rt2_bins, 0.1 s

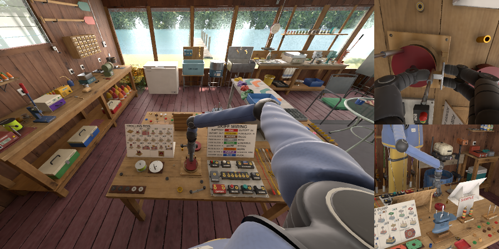R 727 -308 51, 0 0 -100, 92 -38 0, 24, tips 0 -24 159, 15 22 159, -15 22 159. Base. Camera 137 -40 936, 72 -28 -63, -37 -93 0

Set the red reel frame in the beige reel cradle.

0 128 128 127 128 128 128 240 128 128 128 128 128 128 128 128 128 128 128 128
